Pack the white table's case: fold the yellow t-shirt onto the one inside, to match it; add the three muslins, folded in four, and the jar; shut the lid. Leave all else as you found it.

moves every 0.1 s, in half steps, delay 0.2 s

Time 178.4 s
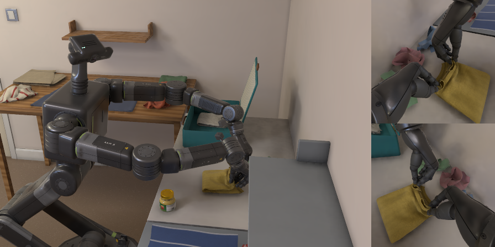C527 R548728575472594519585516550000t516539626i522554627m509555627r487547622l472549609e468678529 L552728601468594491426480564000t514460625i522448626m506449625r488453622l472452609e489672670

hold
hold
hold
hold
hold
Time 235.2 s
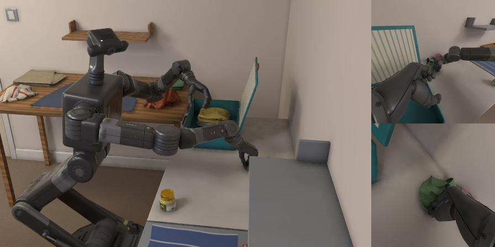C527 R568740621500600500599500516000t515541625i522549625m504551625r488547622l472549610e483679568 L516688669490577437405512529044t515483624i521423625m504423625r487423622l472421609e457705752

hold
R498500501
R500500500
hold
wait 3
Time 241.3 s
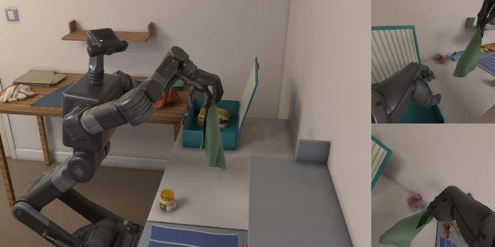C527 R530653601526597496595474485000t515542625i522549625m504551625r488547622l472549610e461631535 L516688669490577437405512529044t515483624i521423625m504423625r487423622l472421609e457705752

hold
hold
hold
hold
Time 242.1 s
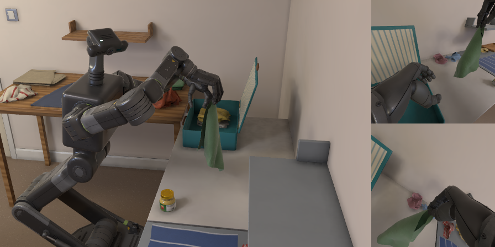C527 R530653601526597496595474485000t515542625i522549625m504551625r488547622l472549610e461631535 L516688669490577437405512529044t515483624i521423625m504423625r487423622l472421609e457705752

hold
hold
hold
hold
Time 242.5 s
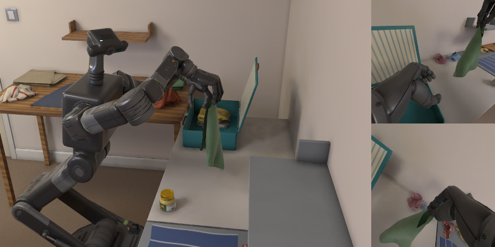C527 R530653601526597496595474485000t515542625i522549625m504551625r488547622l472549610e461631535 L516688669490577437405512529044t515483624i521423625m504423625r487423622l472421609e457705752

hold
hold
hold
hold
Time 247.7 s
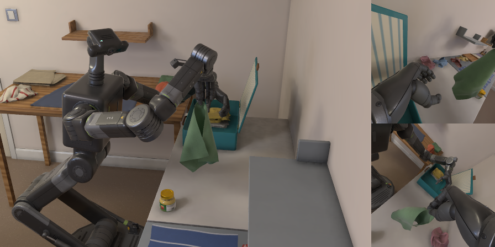C527 R515653596502600493501507600000t513543624i522548625m504552626r488547622l472549610e468645535 L534689654465555424410502543044t515483624i521423625m504423625r487423622l472421609e475711733

R484498498493462499500 L510506483493506505500
R483498496493464499500e506484515 L510504483493506505500
R483500496494464500500e499482513 L508506482493504505500
R485498495494464500500e496476512 L510506481493504505500
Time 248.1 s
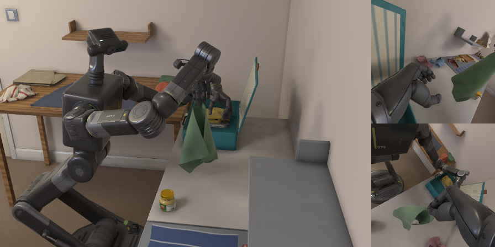C527 R513653595505599489475512596000t513543624i522548625m504553626r488547622l472549610e469644538 L537690650460550423412501547044t515483624i521423625m504423625r487423622l472421609e477712729

R485496495494464500500e497476514 L510506481493506505500
R483498496494464500500e497476514 L510508481493506505500
R485498495496466500500e496480510 L508508482493506505500
R490498497497476499500e497486508 L506504487
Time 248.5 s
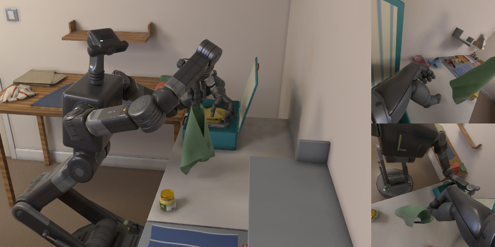C527 R510653594508599487453516587000t513543624i522548625m504553626r488547622l472549610e469640541 L539692647456545423413500550044t515483624i521423625m504423625r487423622l472421609e479713725

hold
R496498500
hold
hold
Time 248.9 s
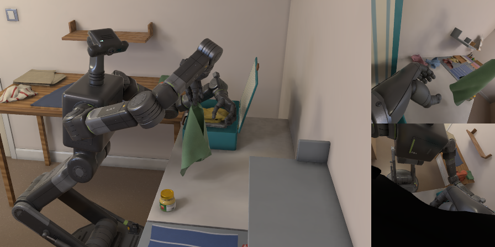C527 R509653594510599486442517579000t513543624i522548625m504553626r488547622l472549610e469637542 L540693645453543423414500552044t515483624i521423625m504423625r487423622l472421609e480714722

hold
hold
hold
hold
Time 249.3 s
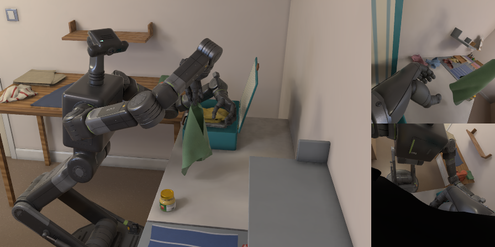C527 R509653594510599486442517580000t513543624i522548625m504553626r488547622l472549610e469637542 L540693645453543423414500552044t515483624i521423625m504423625r487423622l472421609e480714722

hold
hold
hold
hold
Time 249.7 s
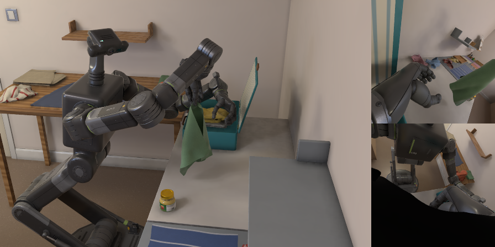C527 R509653594510599486442517580000t513543624i522548625m504553626r488547622l472549610e469637542 L540693645453543423414500552044t515483624i521423625m504423625r487423622l472421609e480714722

hold
hold
hold
hold
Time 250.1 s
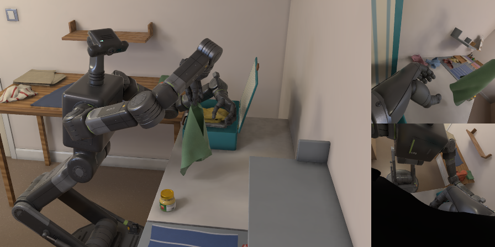C527 R509653594510599486442517580000t513543624i522548625m504553626r488547622l472549610e469637542 L540693645453543423414500552044t515483624i521423625m504423625r487423622l472421609e480714722

hold
hold
hold
hold
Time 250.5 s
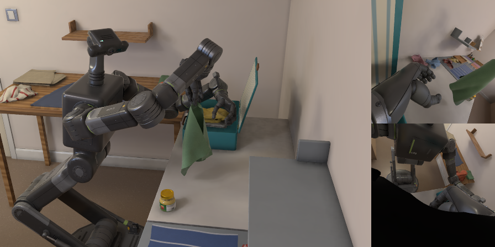C527 R509653594510599486442517580000t513543624i522548625m504553626r488547622l472549610e469637542 L540693645453543423414500552044t515483624i521423625m504423625r487423622l472421609e480714722

R497494499e503506503 L497492499
R496480500499500498500e508504510 L496480500499500498500e498486494
R494464500e503484512 L496462500e494468491
R494448500e493458514 L496446500e496452489
R493438499e487442516 L496436500e497444488
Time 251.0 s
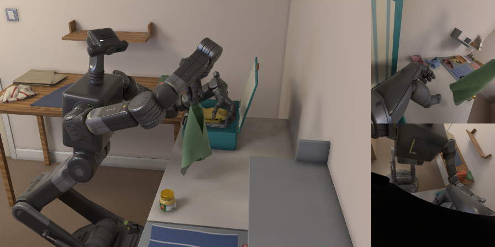C527 R509651594510598486442517580000t513543624i522548625m504553626r488547622l472549610e469637543 L540692645453543423414500552044t515483624i521423625m504423625r487423622l472421609e480713722

R496444500e489446515 L496444500e497446488
R499452498e490448513 L499452498e496450489
R501462497e491454510 L499460498e494454490
R499460498e491452510 L499458498e494454490
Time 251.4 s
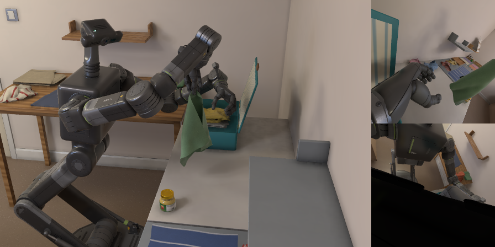C527 R508640594511598486442518580000t513543624i522548625m504553626r488547622l472549610e467627545 L539680645454543422414501552044t515483624i521423625m504423625r487423622l472421609e479703720

R499458498e493452509 L499458498e494452491
R497456499e493450509 L499456498e494452490
R499462498e494454507 L499462498e494456490
R500474500e495462504 L498474501e491464489
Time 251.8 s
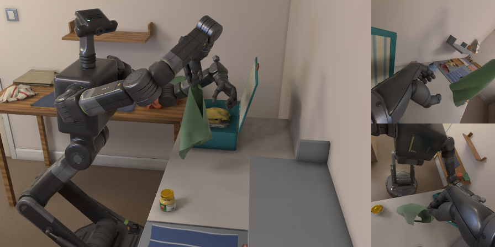C527 R508633594511598486442518580000t513543624i522548625m504553626r488547622l472549610e465618547 L540673645454543422414501552044t515483624i521423625m504423625r487423622l472421609e478693718

L500492500
R499498498
hold
R497496499500500500500
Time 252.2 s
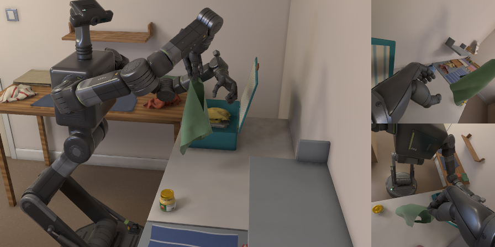C527 R509627594511598486442518580000t513543624i522548625m504553626r488547622l472549610e464611548 L540668645454543422414501552044t515483624i521423625m504423625r487423622l472421609e476686716

L496494500500500500500
hold
hold
R493514503499486498500e500500500 L494516502498498501500
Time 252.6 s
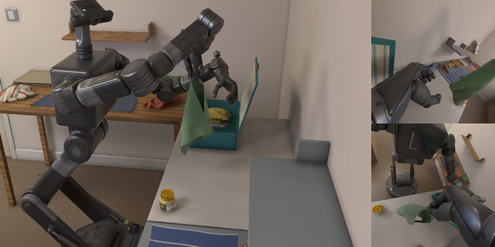C527 R509628594510598486442517580000t513543624i522548625m504553626r488547622l472549610e464611548 L540668645453543422414500552044t515483624i521423625m504423625r487423622l472421609e477687716

R490530506497474497500e499502498 L490536506
R489542509496466495500e499498498 L487548510497498503500
R489538509496466495500e497496497 L487544510496498501500
R486538508496466495500e499500498 L489546509496498501500
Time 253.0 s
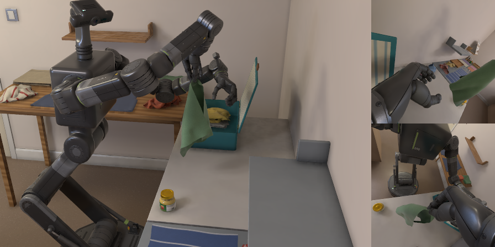C527 R508631595512598486436519575000t513543624i522548625m504553626r488547622l472549610e464611547 L539672646454542422414500551044t515483624i521423625m504423625r487423622l472421609e475689717

R486536508496466495500e500500500 L490544506496498501500
R488536507496466495500e498498501 L491540506499498503500
R490532508496466495500e499498503 L491536504497496503500
R489530509498466494500e503504501 L491536504
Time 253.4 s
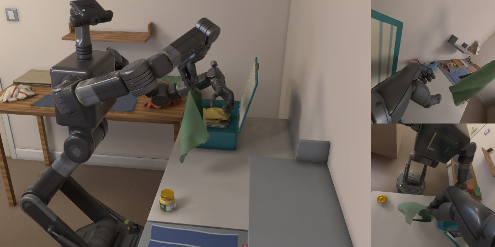C527 R506639597519597487421523557000t513543624i522548625m504553626r488547622l472549610e464611547 L537681648454539420413500550044t515483624i521423625m504423625r487423622l472421609e469694718

R489530509498466494500e500502500 L492536501494498502500
R488528507498466494500e498496501 L494532500494498502500
R490528506498466494500e498498501 L493532499493498503500
R488524507500466496500e499502498 L494528500493498503500
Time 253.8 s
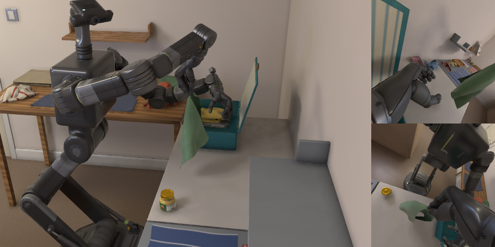C527 R505645599525596490411527537000t513543624i522548625m504553626r488547622l472549610e464611547 L536688648455537418412500548044t515483624i521423625m504423625r487423622l472421609e465698718

R488524507500466496500e500500500 L494528500493498503500
R490522506500466496500e496492500 L496526500495498504500
R490522506500464496500e499494503 L495526498495498504500
R490522506500464496500 L496524500493496503500
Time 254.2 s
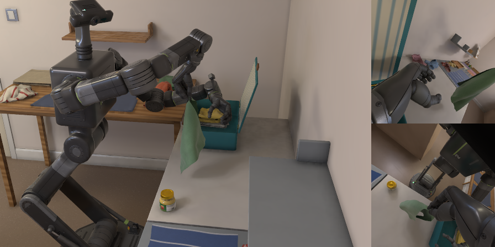C527 R504651600530595495406530516000t513543624i522548625m504553626r488547622l472549610e464611547 L535694649456531416412500547044t515483624i521423625m504423625r487423622l472421609e462702717

R490520506499468496500 L496522500493496503500
R493510503499480496500 L497512499
hold
L497498499
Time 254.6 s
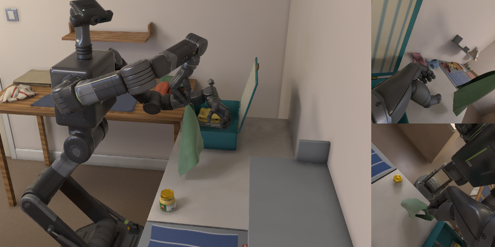C527 R502656602533594503406533494000t513543624i522548625m504553626r488547622l472549610e464611547 L535700648457527414411500545044t515483624i521423625m504423625r487423622l472421609e459704716

R497498499
hold
hold
hold
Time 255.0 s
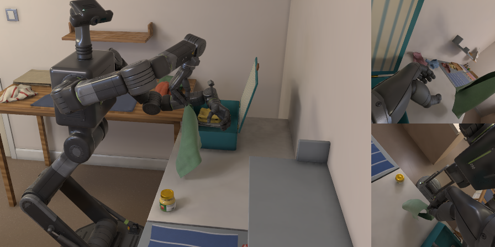C527 R502656603534594503406534490000t513543624i522548625m504553626r488547622l472549610e464611547 L535700648457526414411500545044t515483624i521423625m504423625r487423622l472421609e459704715

hold
hold
hold
hold
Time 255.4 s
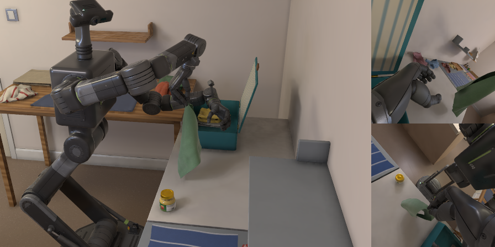C527 R502656603534594503406534490000t513543624i522548625m504553626r488547622l472549610e464611547 L535700648457526414411500545044t515483624i521423625m504423625r487423622l472421609e459704715

hold
hold
hold
hold
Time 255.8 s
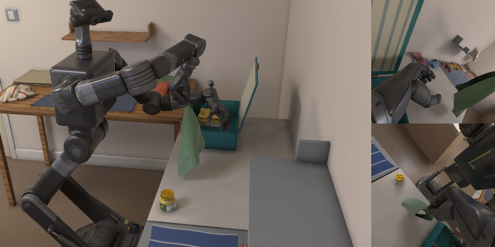C527 R502656603534594503406534490000t513543624i522548625m504553626r488547622l472549610e464611547 L535700648457526414411500545044t515483624i521423625m504423625r487423622l472421609e459704715

hold
hold
hold
hold
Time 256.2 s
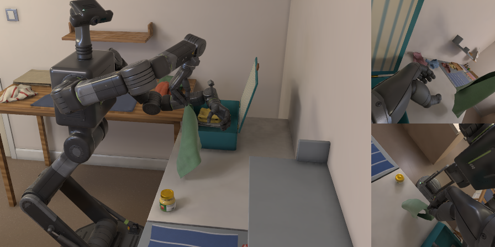C527 R502656603534594503406534490000t513543624i522548625m504553626r488547622l472549610e464611547 L535700648457526414411500545044t515483624i521423625m504423625r487423622l472421609e459704715

hold
hold
hold
hold
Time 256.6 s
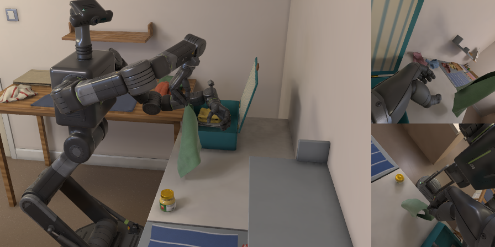C527 R502656603534594503406534490000t513543624i522548625m504553626r488547622l472549610e464611547 L535700648457526414411500545044t515483624i521423625m504423625r487423622l472421609e459704715

hold
hold
hold
hold
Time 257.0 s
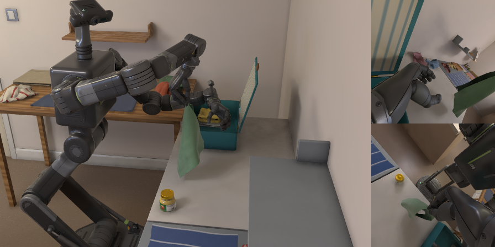C527 R502656603534594503406534490000t513543624i522548625m504553626r488547622l472549610e464611547 L535700648457526414411500545044t515483624i521423625m504423625r487423622l472421609e459704715

hold
hold
hold
hold
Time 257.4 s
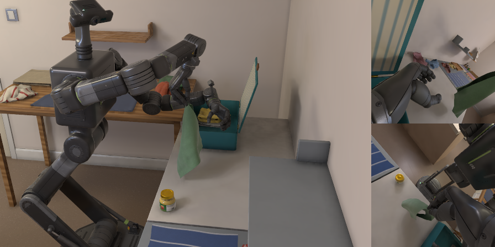C527 R502656603534594503406534490000t513543624i522548625m504553626r488547622l472549610e464611547 L535700648457526414411500545044t515483624i521423625m504423625r487423622l472421609e459704715

hold
hold
L479500474496492501500t500498500i500502500m500502500r500502500l500502500
L459502452493482503500t500495500i500505500m500505500r500505500l500505500
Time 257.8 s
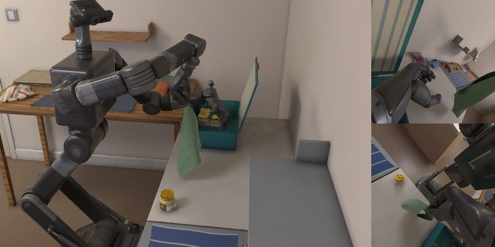C527 R502656603534594503406534490000t513543624i522548625m504553626r488547622l472549610e464611547 L535700648457526414411500545044t515483624i521423625m504423625r487423622l472421609e459704715

L446502436491476504500l500505500
L449498439490474502500t500496500i500504500m500505500r500505500l500505500
L454500441490474502500t500497500i500504500m500505500r500505500l500504500
L460504445490476502500i500504500l500503500
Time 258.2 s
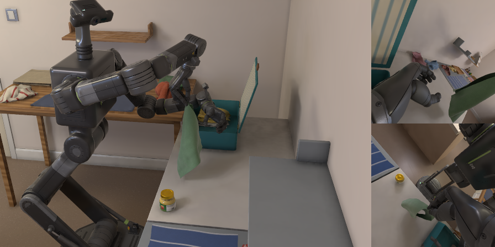C527 R502656603534594503406534490000t513543624i522548625m504553626r488547622l472549610e464611547 L529701641465522409407500536036t515479624i521427625m504427625r487427622l472425609e451710714

L466502447491478504500t500497500
L471502449493484503500t500492498i500504499m500502499
L474500452496490501500t500500501i501500500m500500501
L478502455t500496500i500502500m500501500
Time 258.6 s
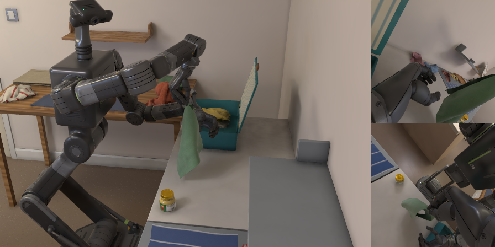C527 R502656602534594503406534490000t513543624i522548625m504553626r488547622l472549610e464611547 L522701630480516403402500520029t515476624i521432625m504432625r487432622l472429609e438717709

L484502459t501486497i500508499m500504499
L489502461t500501500i500499500m500499500e504502490
L492500464e512498502
L494498468i500495501e511498500
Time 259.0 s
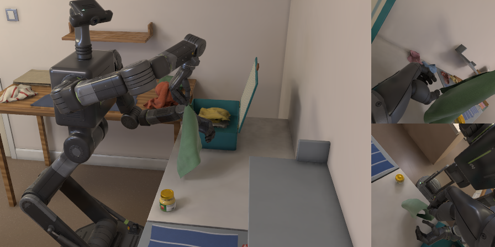C527 R502656602534594503406534490000t513543624i522548625m504553626r488547622l472549610e464611547 L518702621484514402401500516018t515468623i521436625m504434625r487432621l472429609e434719704

L493498473
L493498473
L494498474e504500490
L495498478e507498497
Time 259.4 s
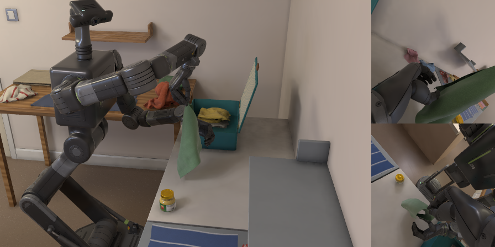C527 R502656602534594503406534490000t513543624i522548625m504553626r488547622l472549610e464611547 L517702614484514402401499516026t515474624i521432625m504432625r487432621l472429609e436719703

L496500489e505498502
hold
L498498501
hold
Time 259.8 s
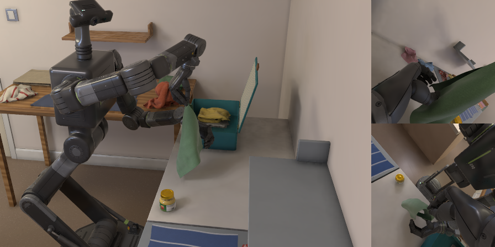C527 R502656602534594503406534490000t513543624i522548625m504553626r488547622l472549610e464611547 L517702610484514402401499516027t515474624i521432625m504432625r487432621l472429609e437719702

hold
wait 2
L497496499t500496500i500504500m500505500r500504500l500505500
L497498497i500505500r500505500
L495498498t500496500i500505500m500505500r500505500l500505500
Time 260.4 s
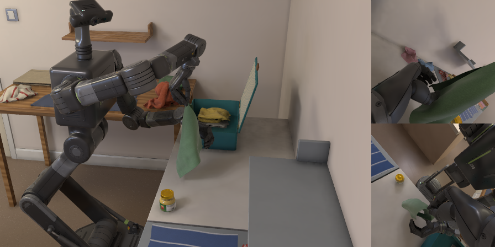C527 R502656602534594503406534490000t513543624i522548625m504553626r488547622l472549610e464611547 L517702610484514402401499516027t515474624i521432625m504432625r487432621l472429609e437719702

L495498498t500497500i500505500m500505500r500505500l500505500
L495498498t500497500i500505500m500505500r500505500l500505500
L497498497t500497500i500505500m500506500r500505500l500505500
L497498497t500496500i500506500m500506500r500505500l501505500
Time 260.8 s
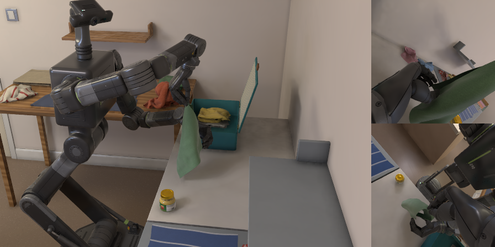C527 R502656602534594503406534490000t513543624i522548625m504553626r488547622l472549610e464611547 L516702610484514402401500516016t515469624i521438626m504438626r487438622l472436609e436719702

L497498497t500496500i500506500m500506500r500505500l501505500
Li500506500m500506500r500505500l500505500
Lt500496500i500506499m500506499r500505500l500505500
Lt500496500i500506498m500506499r500505500l500505500
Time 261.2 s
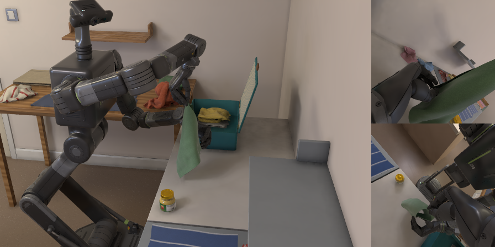C527 R502656602534594503406534490000t513543624i522548625m504553626r488547622l472549610e464611547 L516702609484514402401500516004t515465624i521445626m504446626r487444622l473442609e436719701

Lt500496500m500504500r500505500l500505500
Lt500494500i500504499r500504500l500504500
Lt500493500
hold
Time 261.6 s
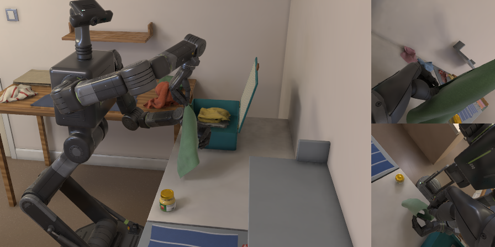C527 R502656602534594503406534490000t513543624i522548625m504553626r488547622l472549610e464611547 L516702609484514402401500516000t515463625i521450625m504452626r487451622l472449609e436719701

Lt501482493i498510496m501505497
Lt503467484i497518492m501509494
Lt506457475i497525488m502513493
hold
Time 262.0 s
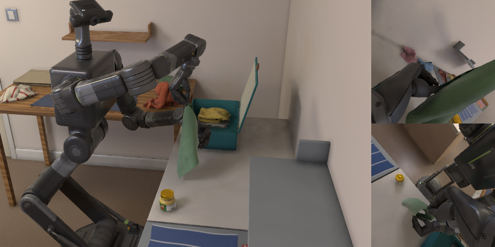C527 R502656602534594503406534490000t513543624i522548625m504553626r488547622l472549610e464611547 L516702609484514402401499516000t515461626i522449626m504452626r487453622l472451609e436719701

Lm503510494
hold
hold
Lt506460476
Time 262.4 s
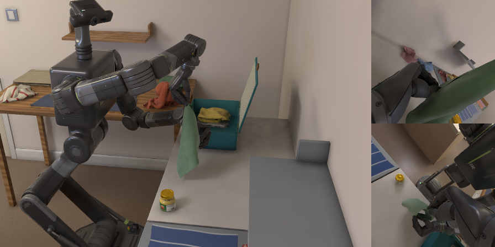C527 R502656602534594503406534490000t513543624i522548625m504553626r488547622l472549610e464611547 L516702609484514402401499516000t515459625i521449626m503455625r487453622l472451609e436719701

hold
R499498498501506502500 L498496501
R501498497501518504500 L500494504502500499500
R502498495501530504500 L503492507504500499500
R504498494501536504500e498500494 L504492509506500498500
R504498494502536506500 L503492507506500498500
